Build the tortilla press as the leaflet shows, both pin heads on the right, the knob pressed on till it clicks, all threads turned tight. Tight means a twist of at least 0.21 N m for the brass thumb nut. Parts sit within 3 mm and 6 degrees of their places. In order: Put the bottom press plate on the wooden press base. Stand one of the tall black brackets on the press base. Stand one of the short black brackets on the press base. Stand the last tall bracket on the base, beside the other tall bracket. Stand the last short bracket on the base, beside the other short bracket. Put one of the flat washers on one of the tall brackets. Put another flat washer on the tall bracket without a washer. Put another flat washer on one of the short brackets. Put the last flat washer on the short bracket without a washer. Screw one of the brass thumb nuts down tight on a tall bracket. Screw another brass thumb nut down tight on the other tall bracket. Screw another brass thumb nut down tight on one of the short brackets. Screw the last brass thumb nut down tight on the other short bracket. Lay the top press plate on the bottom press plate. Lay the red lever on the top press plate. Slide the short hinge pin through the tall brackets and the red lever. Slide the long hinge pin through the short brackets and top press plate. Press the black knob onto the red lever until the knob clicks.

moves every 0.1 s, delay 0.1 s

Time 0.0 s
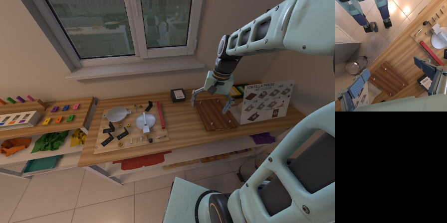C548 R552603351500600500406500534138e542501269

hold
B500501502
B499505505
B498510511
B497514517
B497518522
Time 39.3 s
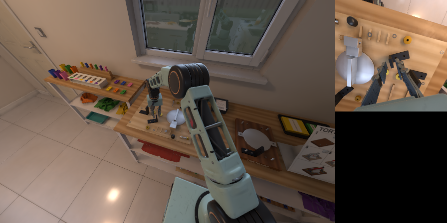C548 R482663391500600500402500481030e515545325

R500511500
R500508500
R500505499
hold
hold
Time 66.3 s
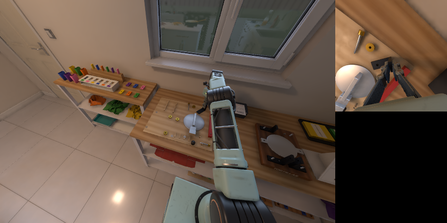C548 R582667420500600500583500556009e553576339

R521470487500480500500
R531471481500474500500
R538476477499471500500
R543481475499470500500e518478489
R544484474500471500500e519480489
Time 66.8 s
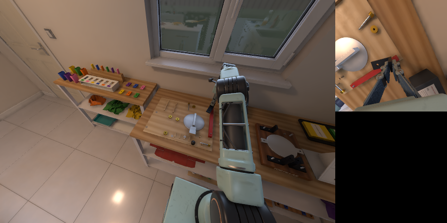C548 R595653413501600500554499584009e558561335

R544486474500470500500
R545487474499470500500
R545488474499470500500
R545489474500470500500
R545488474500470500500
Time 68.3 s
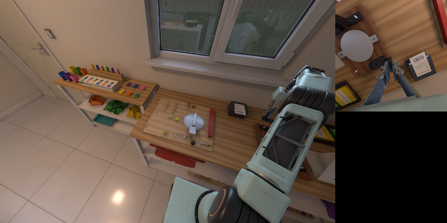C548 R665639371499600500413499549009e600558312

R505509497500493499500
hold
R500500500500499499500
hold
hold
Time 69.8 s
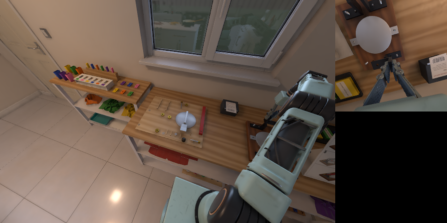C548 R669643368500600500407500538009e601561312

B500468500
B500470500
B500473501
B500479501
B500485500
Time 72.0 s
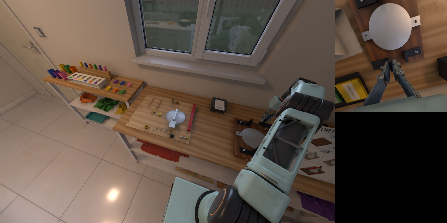C548 R667653369500600500407500538009e602563313

R500503500
hold
hold
hold
hold
R500504500499499500500
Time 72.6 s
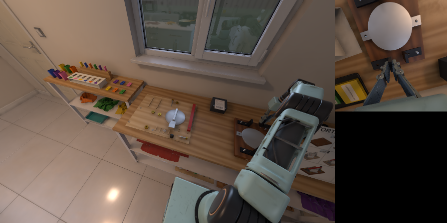C548 R667654369500600500407500538009e602563313

R501508500498499500500
R501511501
R500510500
R500509500
R500509500
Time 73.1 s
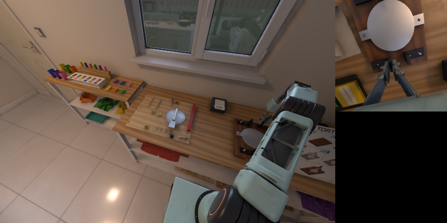C548 R667659369500600498407500537009e603568314

R500508500
R500507500
hold
hold
hold
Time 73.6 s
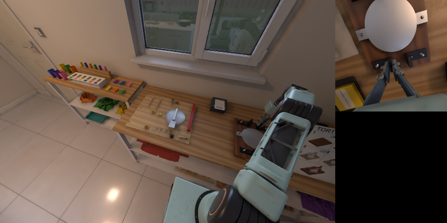C548 R667663369500600499407500537009e603570314

R500500500500500500510
R500500500500500500507
hold
hold
R500496500
R500488500
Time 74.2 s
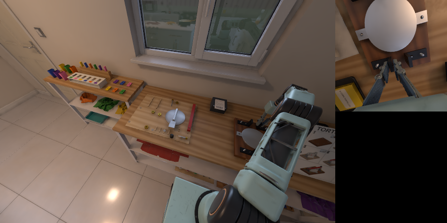C548 R667663369500600499407500537016e603570314

R500476500
R500464500
R488466499500500500505
R468478499
R451491499500499500500
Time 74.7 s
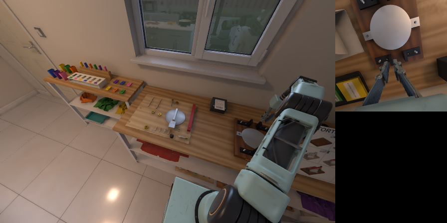C548 R666649369500600499407500537017e601561313

R446500498
R445504498
R445505498
R444506498499499501500
R445506498
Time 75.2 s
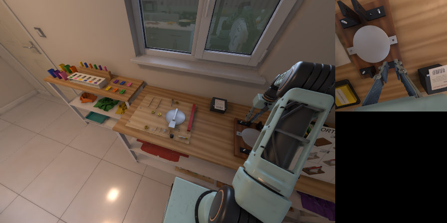C548 R637648369501600499407501536021e584538312

R446505498
R446505498
R445505498500499501500
R445505498
R445505498
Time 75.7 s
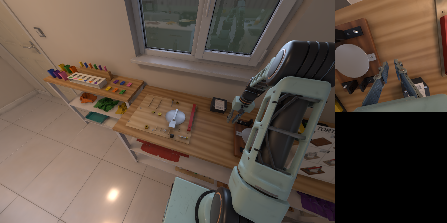C548 R607652368500600499406500535021e569527310

R444505499
R445505499
R446505498500499500500
R445505498
R445504499
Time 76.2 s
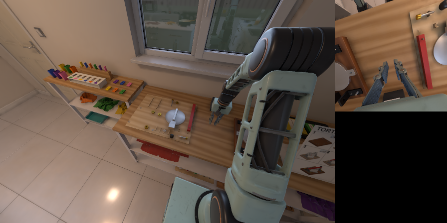C548 R580654367500600499406500535021e554522309

R446504499
R446505498
R445506498
R445505498500499501500
R446505498
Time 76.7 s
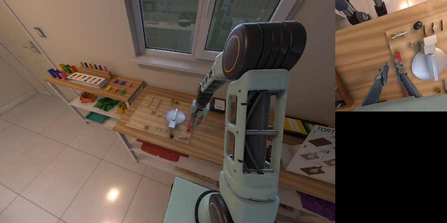C548 R546657367501600499406501534021e539521309

R446505498e469504500
R446505499e468505500
R445505499500499500500e471506499
R446505498
R449505498
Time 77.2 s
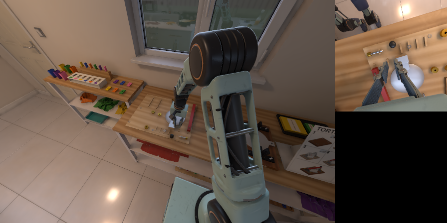C548 R516660366500600499405501533021e523523309

R458508499
R472513499
R484515500
R494513500
R499508500
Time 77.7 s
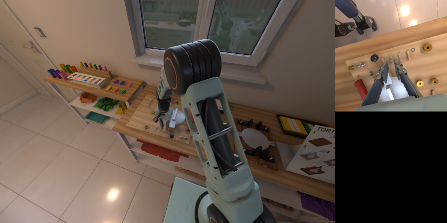C548 R497665366501600499405501532021e512529311

R501503500
hold
R500500500
hold
hold
R500505500
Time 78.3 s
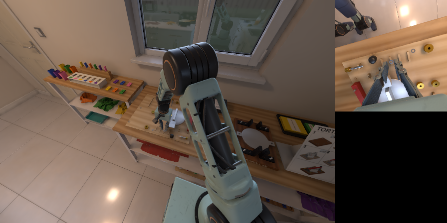C548 R497668366500600499405500532021e512530312

R501510501
R501513502
R500512501501499500500
R500509501
R500506500500500500500
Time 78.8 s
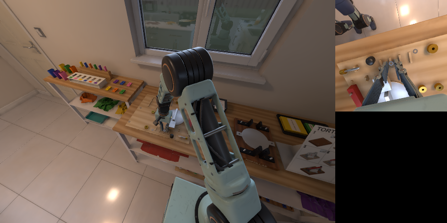C548 R497673366500600500405500531021e511533314

R500504500
R500501500
hold
R500499500500500500489
R500500500
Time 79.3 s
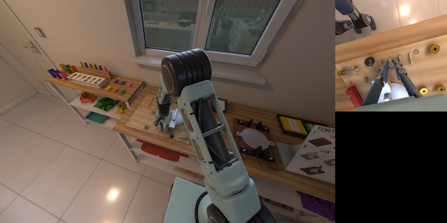C548 R497674366500600500405500532021e511534315

hold
hold
hold
hold
R500491500
R502481500
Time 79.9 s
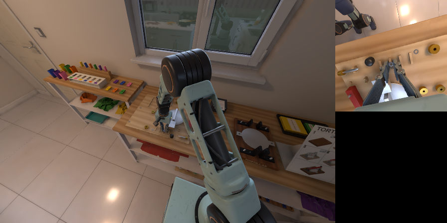C548 R497674366500600500405500532015e511534315

R510472497
R520469493
R534476489500501500500
R546487485
R551493483
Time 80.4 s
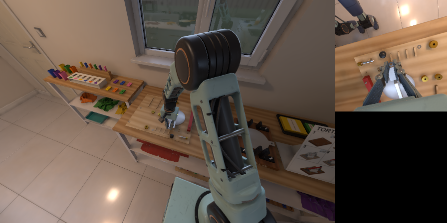C548 R505661364500600500405500532015e518524308

R552493483
R552493483
R552493484
R551493484499501499500
R551493483
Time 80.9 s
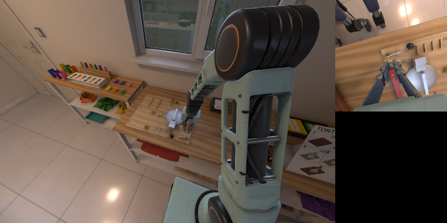C548 R536656353500600500406500533015e533516302

R552493483
R552493483
R552493484
R552493484
R552493483500501499500
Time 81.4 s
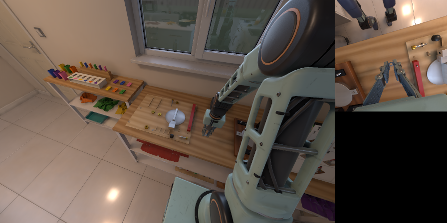C548 R565652344500600500406500533015e547511295

R552493482
R551493483
R552493484
R551493484
R552493483
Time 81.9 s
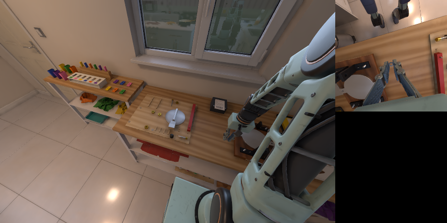C548 R593649334500600500406500534015e559510290

R552493483499501500500
R551493484
R551493484500501499500
R551493483
R552493483
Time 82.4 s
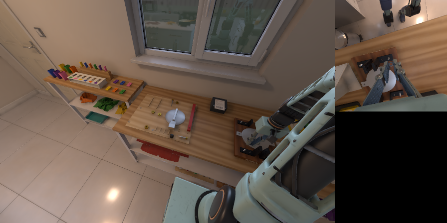C548 R622645324500600500406500535015e571512287

R551493484
R551493484
R550495483500501499500
R543506486
R534518489
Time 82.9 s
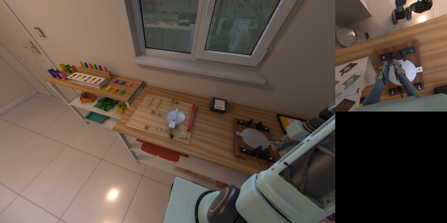C548 R649642315500600500407500536015e584518285

R519527494
R506531499
R499526501
R499519501
R499513500
